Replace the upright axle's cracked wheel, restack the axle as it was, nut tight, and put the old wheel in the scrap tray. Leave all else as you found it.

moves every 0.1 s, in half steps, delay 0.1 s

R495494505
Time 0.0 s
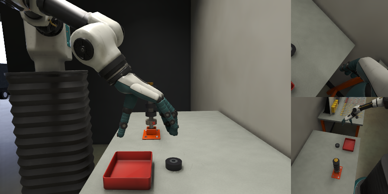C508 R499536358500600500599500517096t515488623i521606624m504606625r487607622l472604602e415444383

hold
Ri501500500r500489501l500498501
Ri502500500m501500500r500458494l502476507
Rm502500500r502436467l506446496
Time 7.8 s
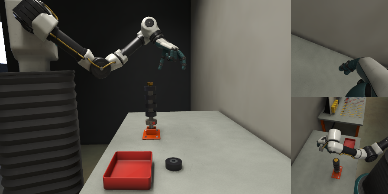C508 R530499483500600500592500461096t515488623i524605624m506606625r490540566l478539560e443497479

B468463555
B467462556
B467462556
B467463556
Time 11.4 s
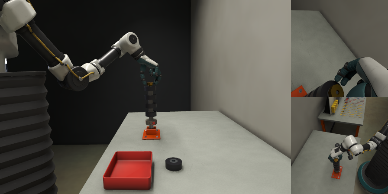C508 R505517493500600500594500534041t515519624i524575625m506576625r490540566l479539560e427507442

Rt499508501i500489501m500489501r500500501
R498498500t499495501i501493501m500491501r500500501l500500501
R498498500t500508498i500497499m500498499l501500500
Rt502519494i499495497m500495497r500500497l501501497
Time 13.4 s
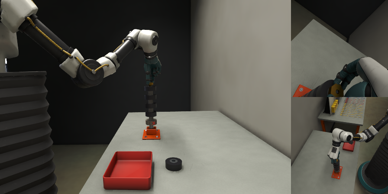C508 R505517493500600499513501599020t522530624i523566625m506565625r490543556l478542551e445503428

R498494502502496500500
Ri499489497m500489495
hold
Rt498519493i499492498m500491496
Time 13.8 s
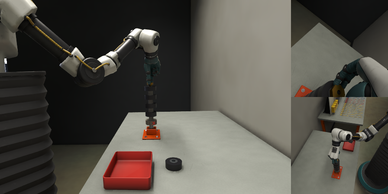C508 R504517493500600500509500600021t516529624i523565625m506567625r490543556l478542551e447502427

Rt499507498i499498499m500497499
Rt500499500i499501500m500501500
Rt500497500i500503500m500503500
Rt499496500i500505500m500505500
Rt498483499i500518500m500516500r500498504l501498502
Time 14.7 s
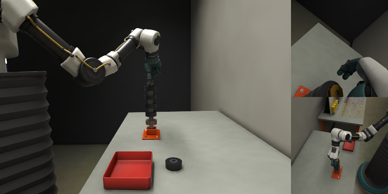C508 R505517493500600500509500600081t515498624i523594625m506593625r490541561l479540555e447502427

R496498503t500502501r500500502l500499503
R498498513r500500502
R500496522r500500502
R500494529r500500502
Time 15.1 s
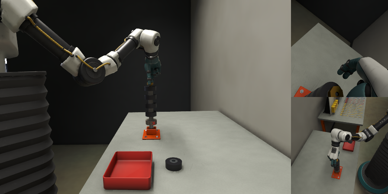C508 R505517495500600500509500600080t515499625i523594625m506594625r490541564l478539559e447502428

R499496527r500499501
R497496517r500499501
hold
hold
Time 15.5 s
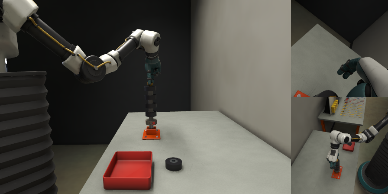C508 R505517499500600500509500600080t515499625i523594625m506594625r490540566l478539559e446499433

hold
hold
R509496513
R521496524
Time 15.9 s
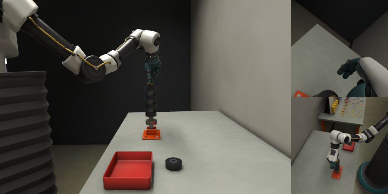C508 R506517499500600500509500600080t515499625i523594625m506594625r490540566l478539559e446499433

R522496530
R515496532t500504500
R502496532t500506501
R491494535t501509501
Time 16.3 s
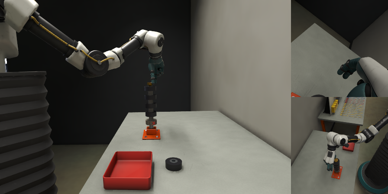C508 R510517504500600500509500600086t513493623i523594625m506594625r490540566l478539559e448494437

R477494529t504509501
R468494523t507509501
R463496510t510506501
R462498495t511502501
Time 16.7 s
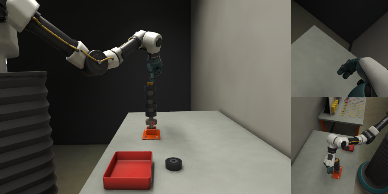C508 R507517509500600500509500600074t509505624i523594625m506594625r490540566l478539559e447493441

R467496480t510497501
R478496472t505495500
R492498469t500493500
R503498473t497494500
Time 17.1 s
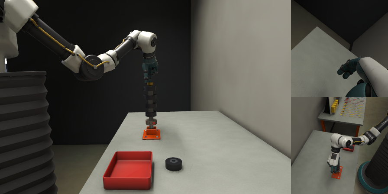C508 R502516506500600500509500600075t520504625i523594625m506594625r490540566l478539559e443498439

R514498477t495494500
R523496481t493494499
R529496490t491495499
R531496502t490498499
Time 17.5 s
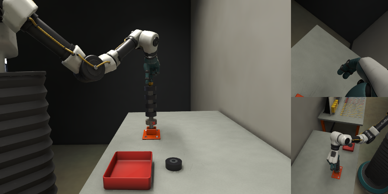C508 R505517501500600500510500600082t522497624i523594625m506594625r490540566l478539559e445499435

R526496517t490502500
R516496527t492505500
R502494532t496506500
R490494531t500506501
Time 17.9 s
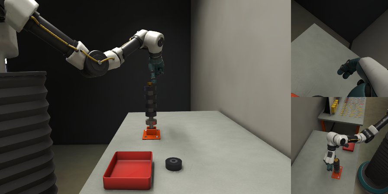C508 R510517504500600500509500600084t509495623i523594625m506594625r490540566l478539559e448494437

R479494525t503505501
R471496516t505504501
R467496507t508504501
R464498495t511501501
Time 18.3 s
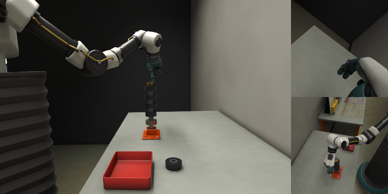C508 R507516509501600500509500600077t504502623i523594625m506594625r490540566l478539559e447493441

R466498484t514497501
R474498473t513492501
R489498466t509490500
R503498465t504489499
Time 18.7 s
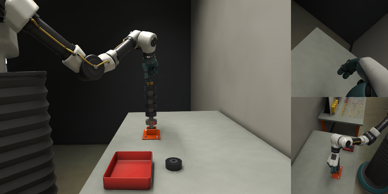C508 R502516506500600500509499600073t519506625i523594625m506594625r490540566l478539559e443498439

R515498472t499494499
R523498481t496496499
R525498495t495498500
R526496505t493500500
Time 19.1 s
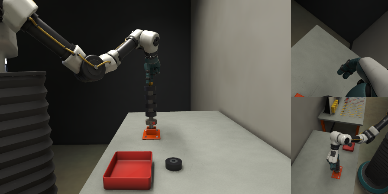C508 R505516501500600500509500600083t522496624i523594625m506594625r490540566l478539559e446499435

R522494516t492503500
R517494525t491506501
R504494532t493509501
R491494535t497509501
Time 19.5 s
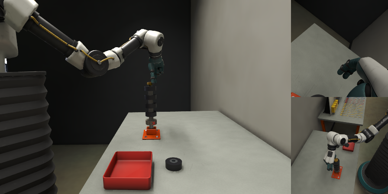C508 R510516504500600500509500600086t513493623i523594625m506594625r490540566l478539559e449494437

R478496531t501510501
R470496522t504509501
R463496510t507507501
R462496495t510503501
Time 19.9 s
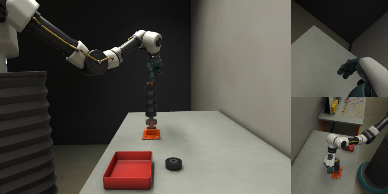C508 R507516509500600500509500600075t506504623i523594625m506594625r490540566l478539559e447493441

R466498482t511498501
R476498474t509494501
R489498467t506491500
R501498467t503488500
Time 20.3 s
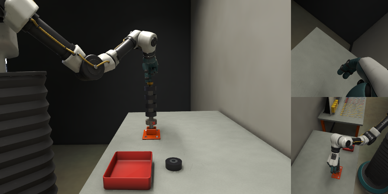C508 R502516506500600501509499600069t519510625i523594625m506594625r490540566l478539559e444498439

R513498473t499488499
R522498479t495489499
R529498492t493492499
R529496502t491495499
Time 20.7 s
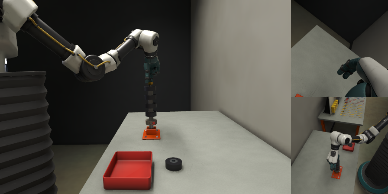C508 R505516501500600500509500600083t523496624i523594625m506594625r490540566l478539559e445499435

R524496516t490500499
R515494525t491504500
R502496530t495506501
R490494531t498507501
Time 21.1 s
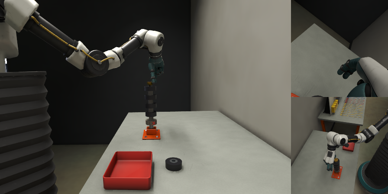C508 R510516504500600500509500600087t512492623i523594625m506594625r490540566l478539559e449494437

R477496527t501508501
R471496518t505507501
R465496507t508506501
R462496495t512504502
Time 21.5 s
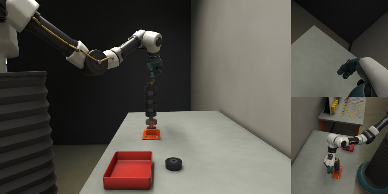C508 R508516509501600500509500600078t504501623i523594625m506594625r490540566l478539559e447493441

R464498485t515500502
R472500473t515494501
R487500466t509490500
R501500465t505488499
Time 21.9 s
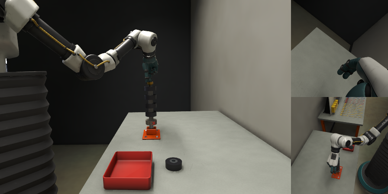C508 R502516506500600501509499600071t519508625i523594625m506594625r490540566l478539559e444497439

R515498472t500491499
R523496483t497494499
R525496495t496496499
R526496505t494499500
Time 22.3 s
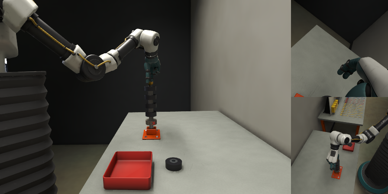C508 R505516501500600500509500600084t523495624i523594625m506594625r490540566l478539559e446498435

R522496516t492502500
R515494525t491505501
R502496532t492508501
R491496535t496509501
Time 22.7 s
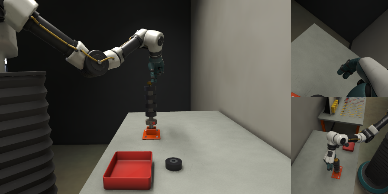C508 R510516504500600500509500600087t514492623i523594625m506594625r490540566l478539559e449494437

R478496531t499510501
R470494522t504510502
R463496510t507508502
R462496495t510504502
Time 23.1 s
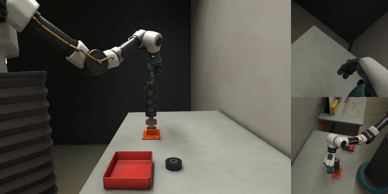C508 R508516509500600500509500600076t506503624i523594625m506594625r490540566l478539559e447493441

R466498482t511499501
R474498473t510494500
R487500468t507491499
R501500465t504488499
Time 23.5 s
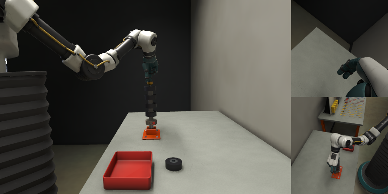C508 R502515506500600501509499600069t518510625i523594625m506594625r490540566l478539559e444497439

R513498463t499487499
R519498463t496488499
R513498475t494491498
Rt495499499
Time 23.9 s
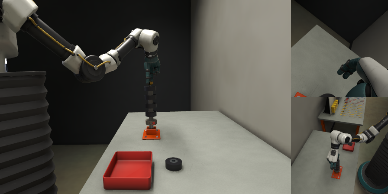C508 R505516499500600500510500600083t520496624i523594625m506594625r490540566l478539559e446499434

Rt496503500
Rt498504501
hold
R503496505
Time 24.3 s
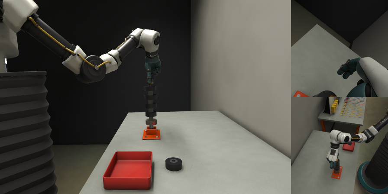C508 R505516499500600500509500600081t515498624i523594625m506594625r490540566l478539559e446499433

R518496517
R524496528
R519496531
R509494533t499505500
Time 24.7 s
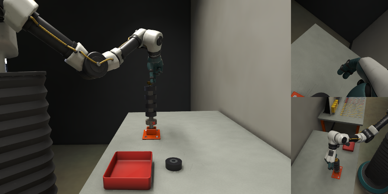C508 R509516502500600500509500600085t515494624i523594625m506594625r490540566l478539559e448496436

R497494533t500508501
R484494532t502509501
R473494526t505508501
R464496513t507507501
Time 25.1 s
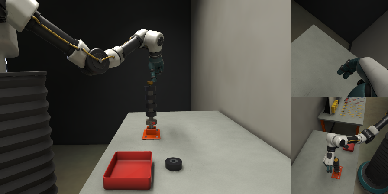C508 R509516508500600500509500600080t509499623i523594625m506594625r490540566l478539559e448492440

R461498500t509503501
R465498487t510498501
R473498477t507495501
R484498473t503493500
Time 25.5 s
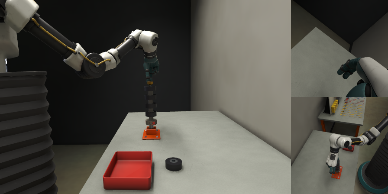C508 R503515508500600500509500600073t519506625i523594625m506594625r490540566l478539559e444496441

R498498470t500494500
R508498470t498495499
R518498466t496496499
R515496472t494498499
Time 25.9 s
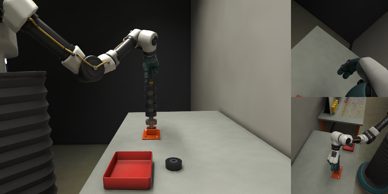C508 R503516502500600500509500600081t521498625i523594625m506594625r490540566l478539559e444499436

R507496484t494500500
R499496496t497501500
Rt499502500
hold
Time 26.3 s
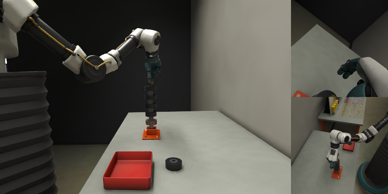C508 R506516499500600500509500600081t515498624i523594625m506594625r490540566l478539559e446499433

R496496499t500506500i500493500m500494500
R496496489500496500500t500513500i500487500m500488500
R496496478500494500500t500513500i500487500m500488500
R494498471500492500500t500512500i500488500m500488500
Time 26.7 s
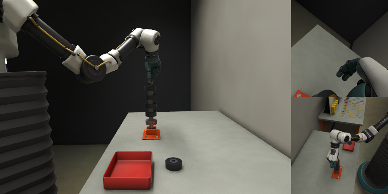C508 R505516498500600500508500600064t515507624i523585625m506586625r490540566l478539559e447499432

R492498473500492500500t500511500i500491500m500488500
R494496483500494500500t500510500i500488500m500488500
Rt500509500i500489500m500488500
Rt500509500i500489500m500489500
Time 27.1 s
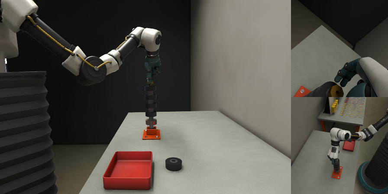C508 R505516493500600500503500600036t515520624i523571625m506571625r490540566l478539559e448501428

Rt500510500i500496500m500495500
Rt500508500i500495500m500500499
Rt500503499i500499500m500497499r500500499
Rt501507497i499495498m500493497r500500497l501501498
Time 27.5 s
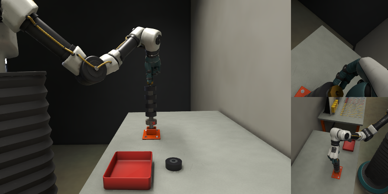C508 R505516493500600500503500600026t515526625i524566626m506567626r490540566l478539559e448500428

R498498498500492500500t501509497i499494498m500492498
R498496498500456500500t501508498i499496499m500494498r500500497l501501497
R498494498500422500500r500500497
R498492498500434500500t501509498r500500497l500500498
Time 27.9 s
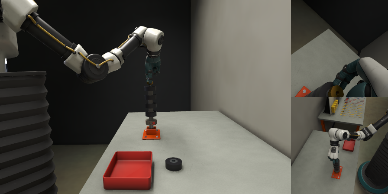C508 R505516493500600500485500599025t515525624i523565625m506565625r490540563l479540556e450499428

R498490498500468500500t500510498i500495499r500500497l500500498
Rt500511497i500494498m500494497r500500497l500500498
R496492499t499507498i500496498m500495498l500501498
Rr500501497l500501498
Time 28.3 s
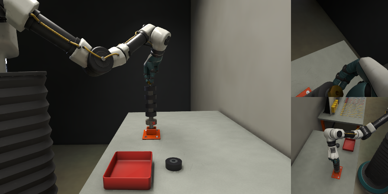C508 R505515493500600500464500593024t516526624i524565625m507565625r490540559l479540554e454492431

Ri499497499l500501498
Rl500501498
R498486498
R496470499r499501499
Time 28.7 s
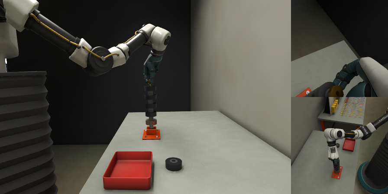C508 R505515493500600500464500593025t515525624i524565625m507565625r490541557l478541551e454492431

R491458494500502498500
R481460486500506500500t500509498i499496499r499502499
R463472471500512500500
R446486454500520500500t501510498m499494498
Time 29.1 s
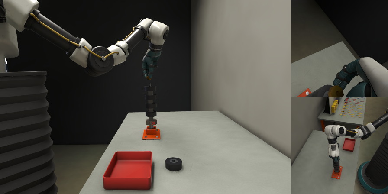C508 R503508491500600500466500594025t515525624i523565625m507565625r490542556l478542551e455492430

R431506443500528500500t501511498i500495499m499493498
R428526439500532500500t501512498
R436552446500532502500t500513498i499494499m500492498
R448576457500530502500t500513497i499493499
